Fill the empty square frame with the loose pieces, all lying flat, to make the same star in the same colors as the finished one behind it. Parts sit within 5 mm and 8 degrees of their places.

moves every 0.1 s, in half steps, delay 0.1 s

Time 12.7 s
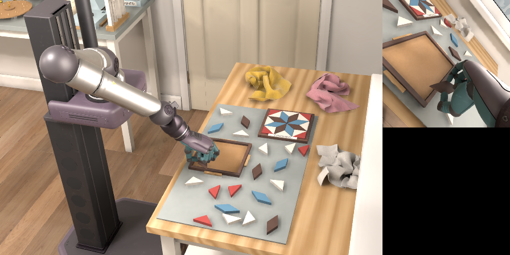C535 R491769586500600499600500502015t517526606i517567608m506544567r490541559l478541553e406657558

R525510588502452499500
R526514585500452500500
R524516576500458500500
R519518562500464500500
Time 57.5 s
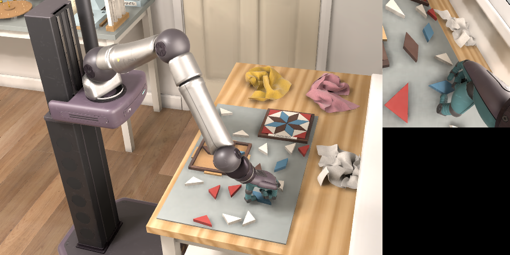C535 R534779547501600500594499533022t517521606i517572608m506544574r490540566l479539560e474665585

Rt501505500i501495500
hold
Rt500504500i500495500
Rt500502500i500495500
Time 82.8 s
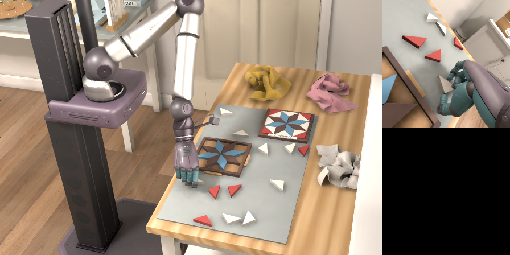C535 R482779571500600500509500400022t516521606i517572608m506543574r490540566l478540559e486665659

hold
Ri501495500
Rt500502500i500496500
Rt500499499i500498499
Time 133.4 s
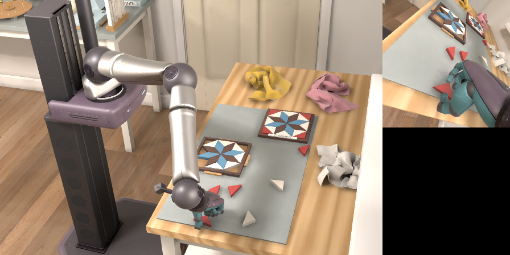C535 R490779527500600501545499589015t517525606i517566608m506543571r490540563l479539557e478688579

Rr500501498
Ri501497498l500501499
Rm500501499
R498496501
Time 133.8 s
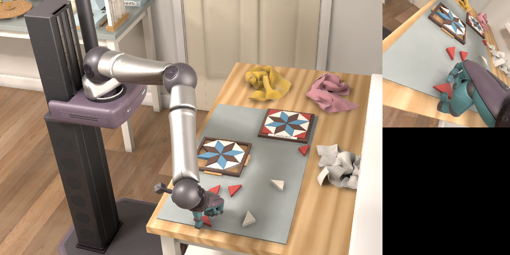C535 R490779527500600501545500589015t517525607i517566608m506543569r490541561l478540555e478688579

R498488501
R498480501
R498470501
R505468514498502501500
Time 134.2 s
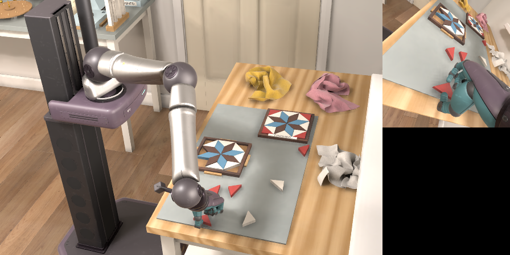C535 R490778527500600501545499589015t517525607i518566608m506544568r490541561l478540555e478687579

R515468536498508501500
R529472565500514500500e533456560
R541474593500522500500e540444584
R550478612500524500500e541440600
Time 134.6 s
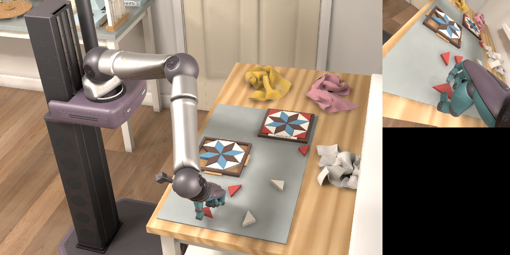C535 R493773534500600500550500587015t517525607i518566608m506544568r490541561l478540555e482679587

R552482622500526500500e536438607
R553486624500526500500e530444609
R553488624500528500500e523448609
R553492624500528500500e517452608
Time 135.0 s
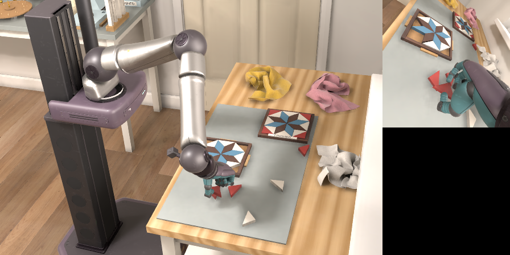C535 R502770554500600500563500578015t517525607i518566608m506544568r490541561l478540555e488669606

R554494626502528499500e509454606
R554498626502526499500e503458605
R555500623500526500500e498462604
R554502621500528500500e492466603
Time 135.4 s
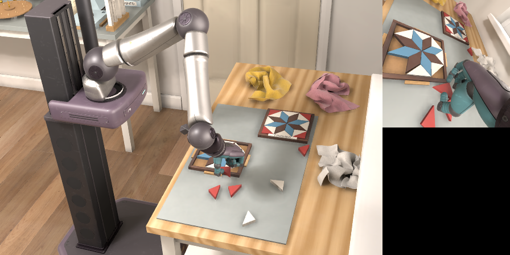C535 R512769576500600500575500567015t517525607i518566608m506544568r490541561l478540555e489662624

R554506621500528500500e488470601
R552510622500528500500e486476598
R552514622500526500500e482480596
R547516611500524500500e484488585
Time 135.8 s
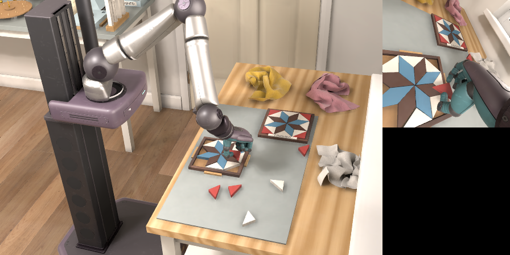C535 R521770596500600500585500553015t517525607i518566608m506544568r490541561l478540555e486657641

R539518590500520500500e487496568
R525514560502514499500
R512510531
hold
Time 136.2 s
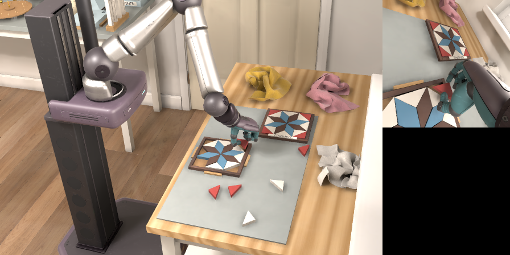C535 R527773611499600500590501544015t517525607i518566608m506544568r490541561l478540555e484656650

hold
R497498500499500498500
R497498500
hold
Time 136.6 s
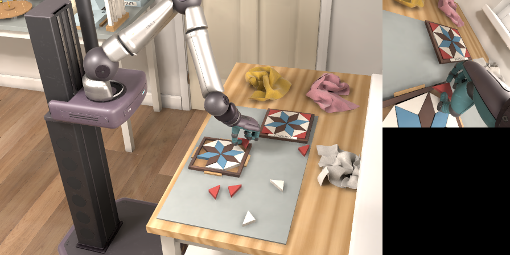C535 R528774612500600500590500543015t517525607i518566608m506544568r490541561l478540555e484656651

R499500498
R499506498500494500500
R499510498501488502500
R496512498
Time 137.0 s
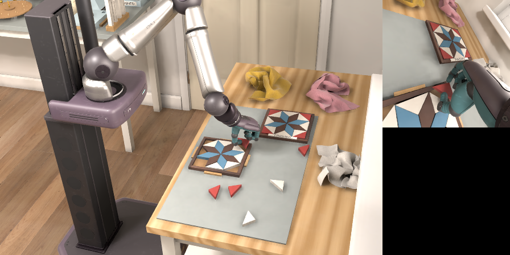C535 R528775612500600500589500546015t517525607i518566608m506544568r490541561l478540555e485657650

R495508496
R492504496
R489500495
R489500495
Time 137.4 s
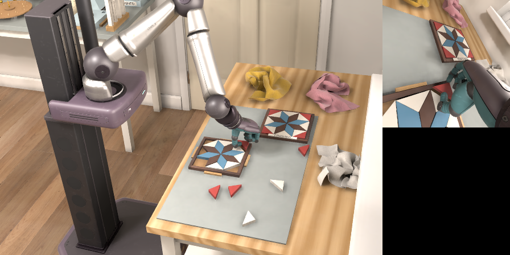C535 R527776612499600500588500548015t517525607i518566608m506544568r490541561l478540555e486658649

R493502497
R496504498
Ri500498500
R499502498i500499500
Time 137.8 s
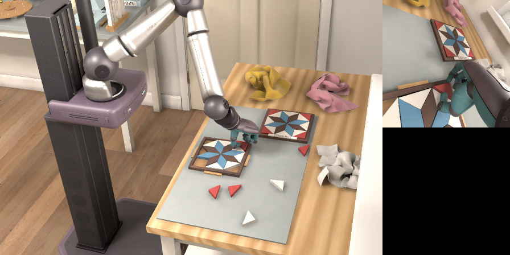C535 R526777611499600500588501548015t517525607i518566608m506544568r490541561l478540555e486659649

Rt500499500i500501500
Rt500496501i500503500
Rt500494501i500505499
Rt499497500i499505500m500500503r500500502l500500502
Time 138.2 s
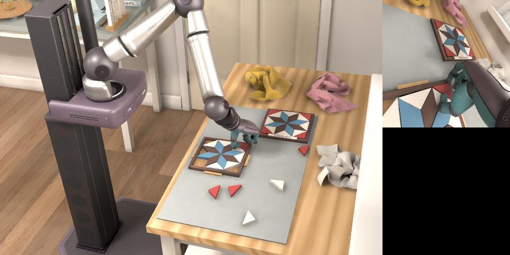C535 R527777611499600500588500548020t517522607i518569608m506544568r490541561l478540555e486659649

hold
Rm500500503
Rm500500503r500500502l500500501
Rl500500501
Rm500500502r500500502
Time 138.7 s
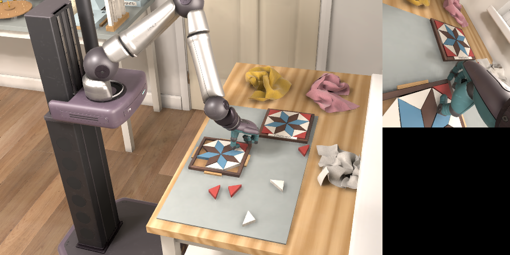C535 R527777611499600500588500548022t516521607i517572608m506544573r490541564l478540558e486659649

Rr500499501l500500501
Rr500499501
Rr500499501l501499502
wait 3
R496500498
hold
hold
R498498497
hold
hold
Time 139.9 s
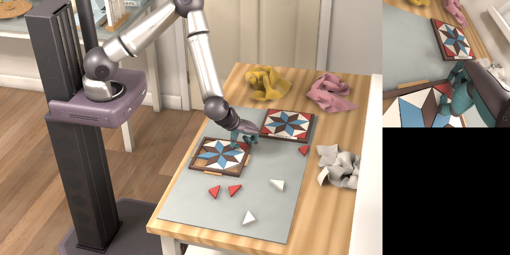C535 R526777611499600500588501548022t516521607i517572608m506544574r490540566l479539560e486659649

hold
R497488500
R500478497499500498500
R508470480
R518470456499498498500
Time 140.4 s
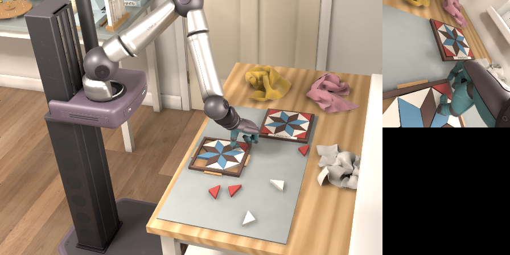C535 R527775611500600500588500548022t516521607i517572608m506544574r490540566l479539560e485657648

R532470424e513512456
R543474401500496500500e521526443
R550480387e526538430
R552486383e528546422
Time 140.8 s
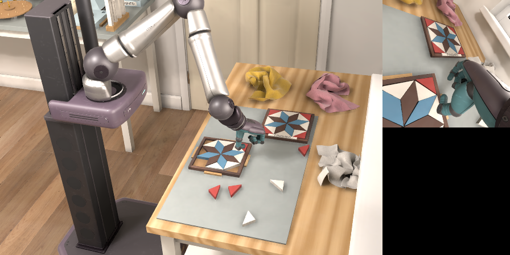C535 R533770598500600500587500549022t516521607i517572608m506544574r490540566l479539560e488660640

R553494382500498500500e526552416
R553500382500496500500e523560411
R552510383e519568406
R550516387e514572405
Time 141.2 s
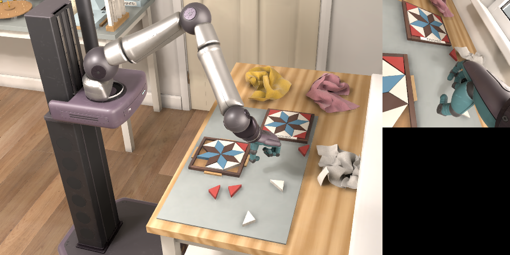C535 R543769578499600500586501551022t516521607i517572608m506544574r490540566l479539560e492670625

R541522405500498497500e509570415
R531524429e503558432
R517516458
hold
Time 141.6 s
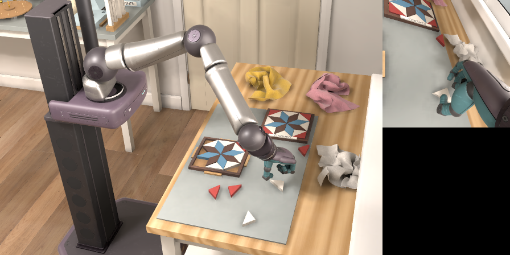C535 R550773563500600501586500552022t516521607i517572608m506544574r490540566l479539560e493680613

R501500494
hold
hold
R498514501
R498526501
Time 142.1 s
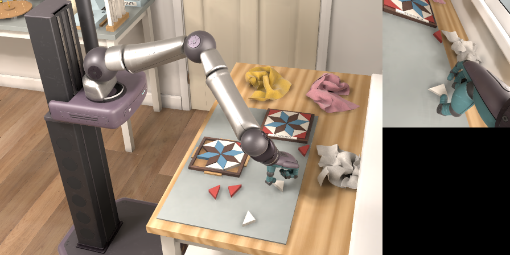C535 R550774561500600500586500552022t516521607i517572608m506544574r490540566l479539560e493680612

R500532500
R499526498
hold
R498506501
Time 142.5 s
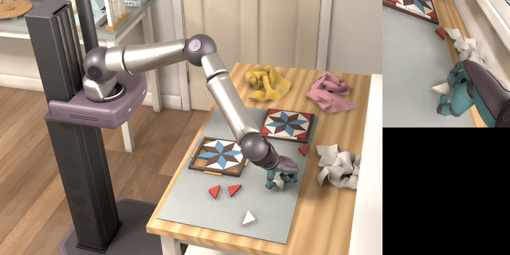C535 R551779561500600500586500552022t516521607i517572608m506544574r490540566l479539560e494683611

hold
Rt501505500i501495500
hold
Ri501495500
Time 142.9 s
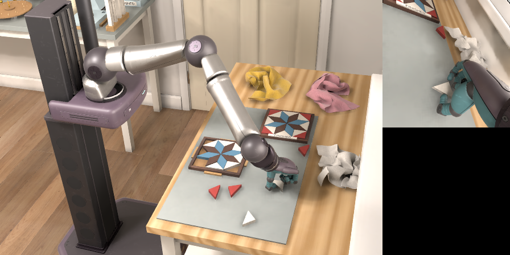C535 R551779561500600500586500552019t517523607i517570608m506544574r490540566l479539560e494683611

Rt500502500i500495500
Rt500499499i500498499l500500499
Rm500500498r500501498l500500498
Rt500502499i500497499m500500497r500500497l500500497
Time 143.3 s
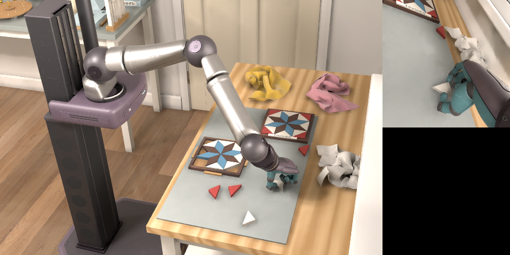C535 R551779561500600500586500552016t517524607i517567608m506544574r490540566l479539559e494683611

Rm500500497
Rm500500497r500500497l500500498
Rl500501498
Rm500500498
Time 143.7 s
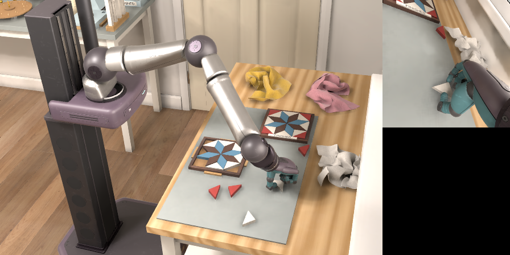C535 R551779561500600500586500552015t517525607i517566608m506544570r491540562l479539556e494683611

Rr499501499
hold
R497494500
R497488500
R497480500
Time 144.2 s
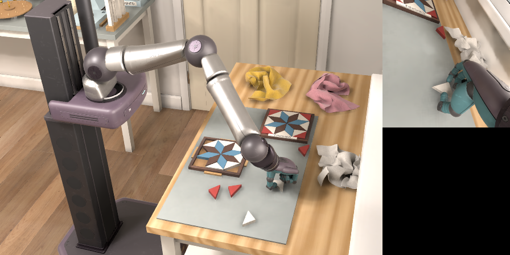C535 R551779561500600500586500552015t517525607i517566608m506544568r490541561l478540555e493683611

R498472501
R487468506
R467466519e498464528
R438468534500502500500e497450544
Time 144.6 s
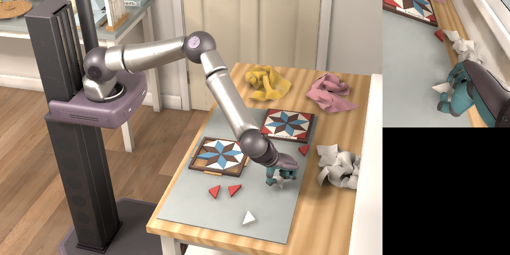C535 R549774562500600500586500552015t517525607i517566608m506544568r490541561l478540555e493678613

R413470547500504500500e492436555
R395476557500506500500e486430556
R385482562e480430555
R382488566501504502500e479438549
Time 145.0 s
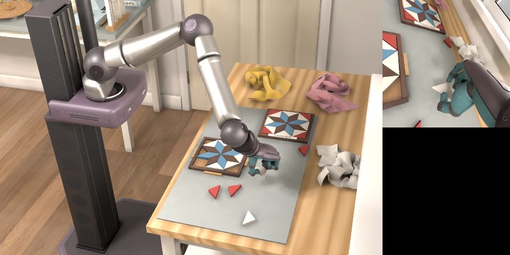C535 R533770571501600500587499549015t517525607i517566608m506544568r490541561l478540555e491667622

R381492564501504502500e477444541
R381498564501506502500e478450538
R380502563501506502500e480458531
R383508563501506502500e484468526
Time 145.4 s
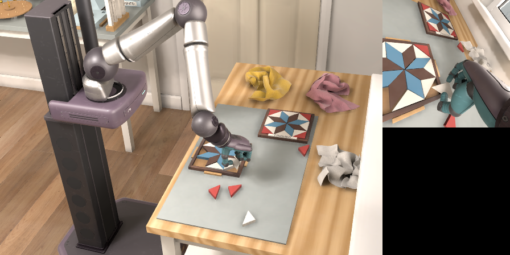C535 R513769582501600500589499546015t517525607i517566608m506544568r490541561l478540555e487658629

R383514563e487476516
R394520558500504500500e492488510
R413524547500504500500
R441520532
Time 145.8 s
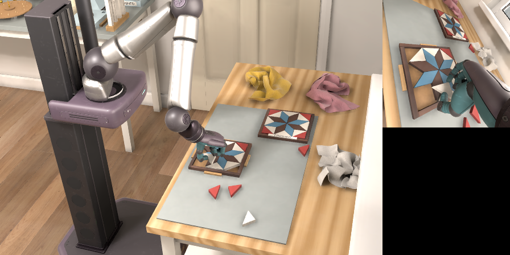C535 R495772591501600500590499544015t517525607i517566608m506544568r490541561l478540555e485655631

hold
hold
R496500501501500502500
hold
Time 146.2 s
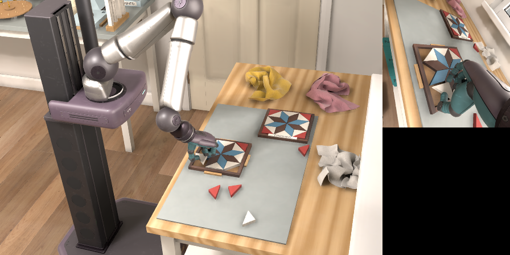C535 R491774593500600500590500543015t517525607i517566608m506544568r490541561l478540555e485655631

hold
R497506500501498502500
R497512500501494502500
R498514501
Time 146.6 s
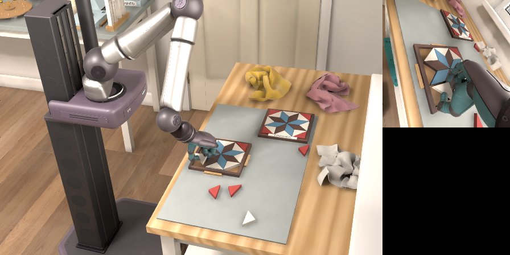C535 R491775593499600500590500544015t517525607i517566608m506544568r490541561l478540555e486656630

R501510502
R507504503
R508502504
hold
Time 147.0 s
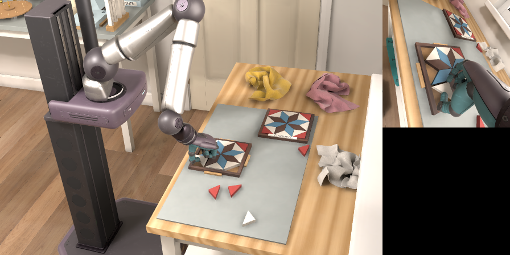C535 R492776594499600501589501546015t517525607i517566608m506544568r490541561l478540555e486657630

R504502502
R500502500
hold
R497502500t500501500i500499500
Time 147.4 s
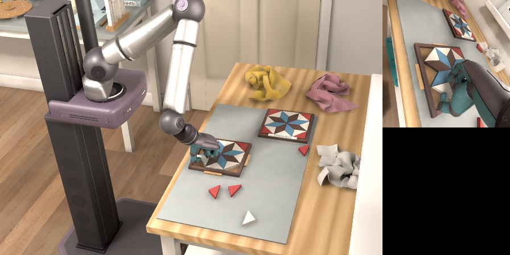C535 R492777594499600501589501546015t517525607i517566608m506544568r490541561l478540555e487657631

Rt500499500i500501500
Rt500496500i500503500
Rt499494501i499505500
Rt499497500
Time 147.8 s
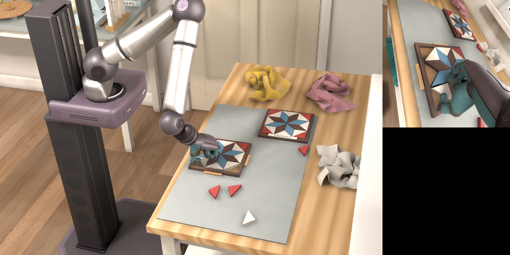C535 R492777594499600501589500546018t517523607i517568608m506544568r490541561l478540555e487658631

Ri500504500
hold
Ri500502500
hold
hold
Ri499500501
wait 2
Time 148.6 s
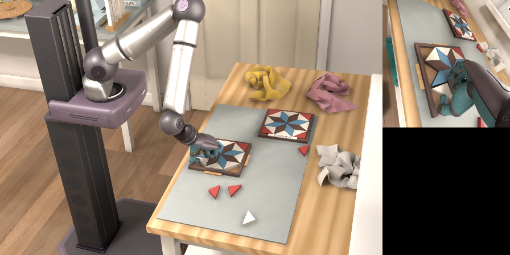C535 R492777594499600501589500546022t516521607i517572608m506544568r490541561l478540555e487657631

R497490500
R498480497499502498500
R499472488499508498500i500501500m500500501r500500501l500500501
R502470474499518498500i500500499m500500503r500500502l500499502
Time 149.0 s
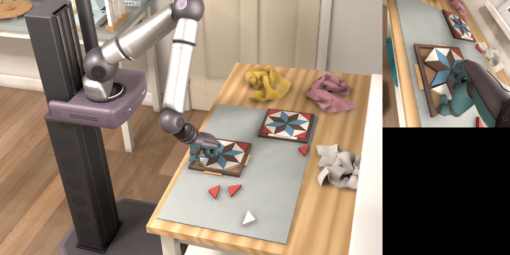C535 R492774594500600500590500544023t516521607i516573609m506544568r490541561l478540555e485655631

R505474455499528498500m500500504r500499503l501499503e492486496
R506476439500536500500m500500504r500499503l501499503
R508480428500540500500r500500502
R509484425500542500500m500500502r500500502
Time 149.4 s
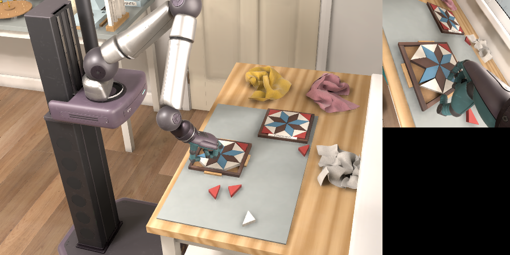C535 R494770585500600500596500527022t516521607i517573608m506544573r490540565l479539559e484653629

R507490424500542500500l500500501
R507496424500542500500
R507500424499542498500
R507506424499542498500e509518479
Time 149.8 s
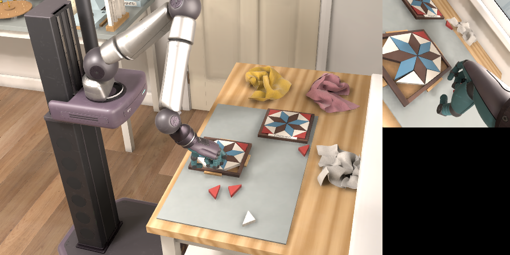C535 R495769572500600501600500502022t516521607i517573608m506544574r490540566l478539560e484653624

R509512425497542500500e513524481
R506518429498540501500e513528481
R506520442500536500500
R503520456500528500500
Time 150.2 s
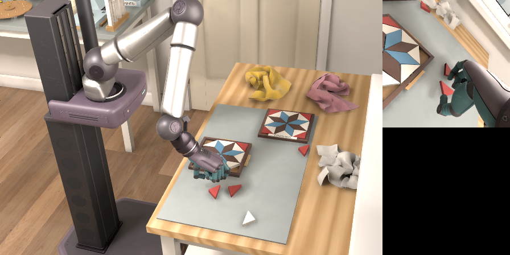C535 R497772560500600500598500479022t516521607i517573608m506544574r490540566l478539560e486658621

R502514474
hold
hold
hold
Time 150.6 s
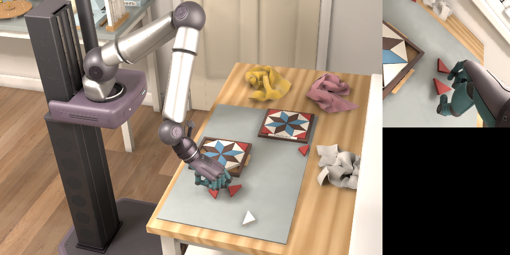C535 R498774557500600500596500472022t516521607i517573608m506544574r490540566l478539560e487659620

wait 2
R498512501
R498526501
R497532500
R497526500
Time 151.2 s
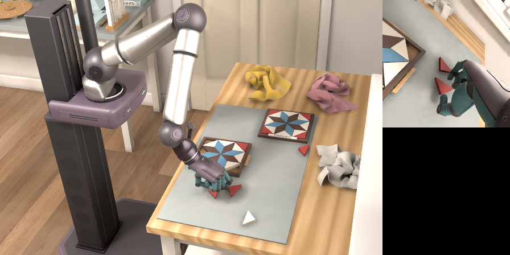C535 R498777557500600500596501472022t516521607i517573608m506544574r490540566l478539560e488662619

R497514500499502498500
hold
hold
R498500501500500500500t501505499i501495500
